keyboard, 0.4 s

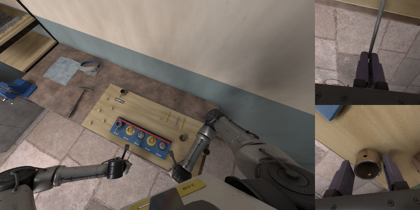R 117 785 -127, 1 100 0, 85 0 53, 52. L -201 768 -96, 0 100 0, 91 0 -42, 4. Base. Head -19 69. Camera 831, 0 93 36, 100 0 0

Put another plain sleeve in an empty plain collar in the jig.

R> x40 L> x4
